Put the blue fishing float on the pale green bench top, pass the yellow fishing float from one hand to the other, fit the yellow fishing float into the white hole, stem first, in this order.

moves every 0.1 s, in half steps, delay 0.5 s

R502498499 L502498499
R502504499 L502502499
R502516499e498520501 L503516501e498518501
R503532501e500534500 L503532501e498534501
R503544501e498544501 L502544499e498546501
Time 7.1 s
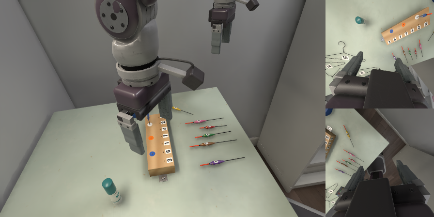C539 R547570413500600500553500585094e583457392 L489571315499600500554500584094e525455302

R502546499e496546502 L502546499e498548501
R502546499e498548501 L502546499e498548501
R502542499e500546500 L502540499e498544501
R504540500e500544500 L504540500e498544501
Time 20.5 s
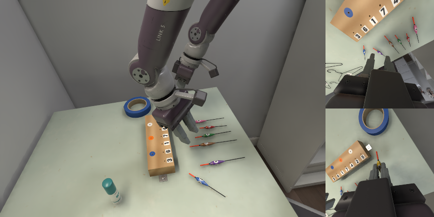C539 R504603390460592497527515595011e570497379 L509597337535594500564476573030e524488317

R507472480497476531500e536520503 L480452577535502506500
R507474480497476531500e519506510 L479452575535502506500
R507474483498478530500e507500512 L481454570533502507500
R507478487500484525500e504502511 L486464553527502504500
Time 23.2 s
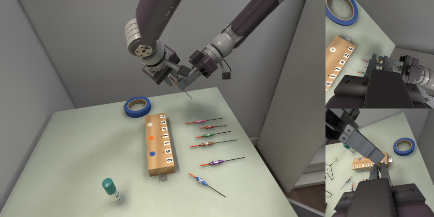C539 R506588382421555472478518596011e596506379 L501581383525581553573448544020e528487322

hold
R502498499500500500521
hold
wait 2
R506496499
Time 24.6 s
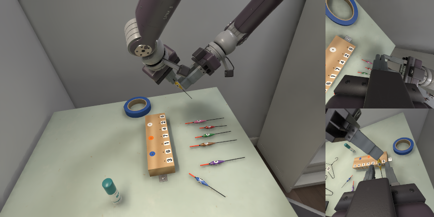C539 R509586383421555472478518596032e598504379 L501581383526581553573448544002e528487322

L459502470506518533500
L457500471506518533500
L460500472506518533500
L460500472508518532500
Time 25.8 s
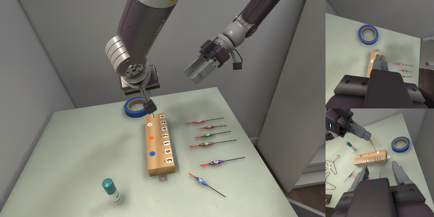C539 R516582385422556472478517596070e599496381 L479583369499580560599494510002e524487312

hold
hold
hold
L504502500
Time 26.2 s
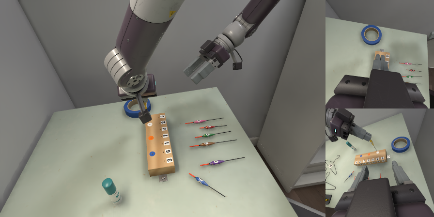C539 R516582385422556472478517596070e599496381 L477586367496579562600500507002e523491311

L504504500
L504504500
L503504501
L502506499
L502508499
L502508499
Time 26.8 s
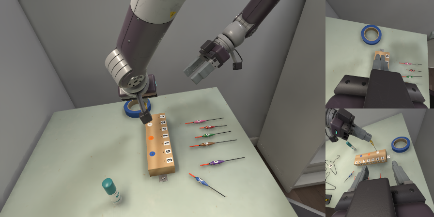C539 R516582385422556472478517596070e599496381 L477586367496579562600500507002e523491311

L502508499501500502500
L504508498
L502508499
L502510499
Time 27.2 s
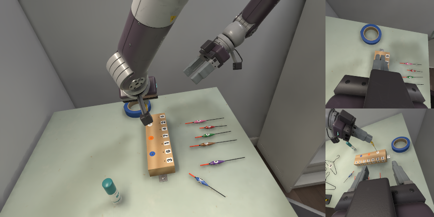C539 R516582385422556472478517596070e599496381 L477588367496579562600500507002e523492311

L502510499
L502510499
L504508498
L504508498
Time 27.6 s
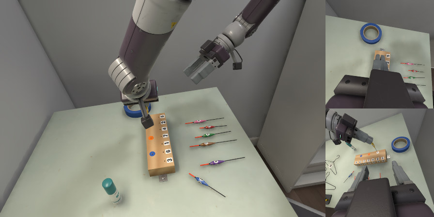C539 R516582385422556472478517596070e599496381 L477590367495578562600500507002e522494311

L503508501
L503508501
L502508499
L502510499
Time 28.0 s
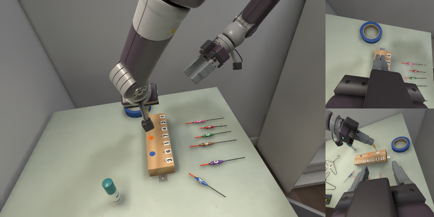C539 R516582385422556472478517596070e599496381 L477593367496578562600500507002e522496311

L502508499
L502498499
hold
hold
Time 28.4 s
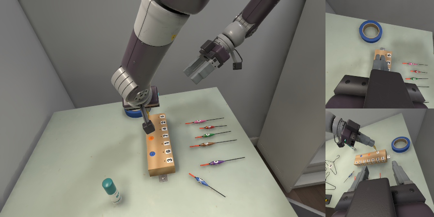C539 R516582385422556472478517596070e599496381 L477595367495578562600500507002e521498312

hold
hold
hold
L502498499500500500540
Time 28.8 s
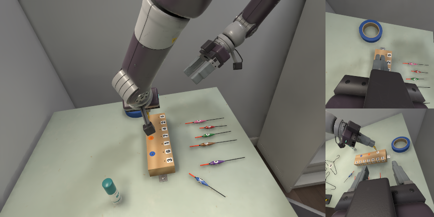C539 R516582385422556472478517596070e599496381 L477596367495578562600500507002e521499312

L502498499500500500540
L502498499500500500532
hold
hold
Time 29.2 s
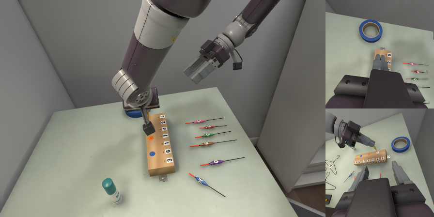C539 R516582385422556472478517596070e599496381 L477596367495578562600500507002e521498312

hold
L502496499
L503474489
L505446475
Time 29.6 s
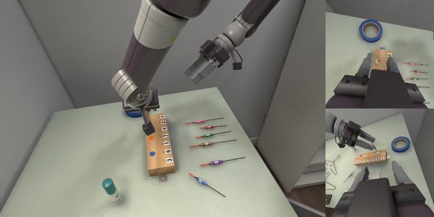C539 R516582385422556472478517596070e599496381 L477596367496578562600500507045e521499312

L506420460
L506406453
L507408455
L505424463
L505454479
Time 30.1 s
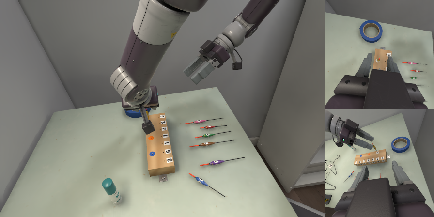C539 R516582386422556472478518596070e599496381 L477592366495578562600500507045e521497311

L502482492
hold
hold
hold
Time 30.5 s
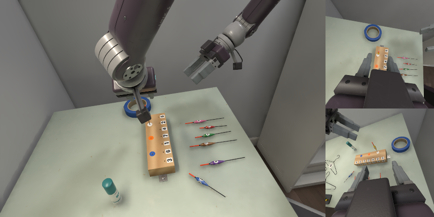C539 R516582385422556472478517596070e599496381 L478574356495578562600501508045e526481304

hold
hold
hold
hold
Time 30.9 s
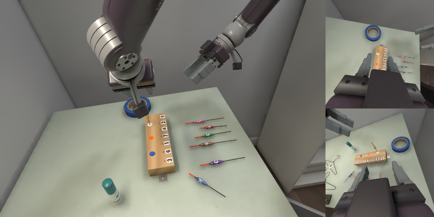C539 R516582386422556472478517596070e599496381 L478570355495578562600500507045e528476302

hold
hold
hold
hold
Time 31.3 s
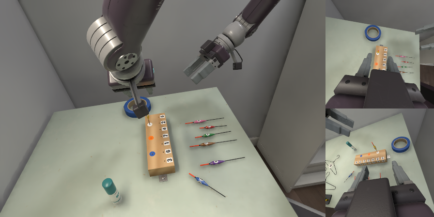C539 R516582385422556472478517596070e599496381 L478570355495578562600500507045e528476302

hold
hold
hold
hold
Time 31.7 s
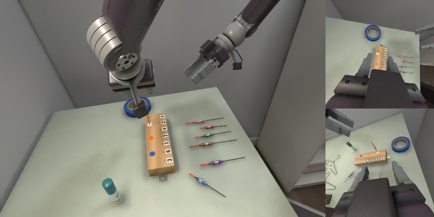C539 R516582385422556472478517596070e599496381 L478570355495578562600500507045e528476302

done
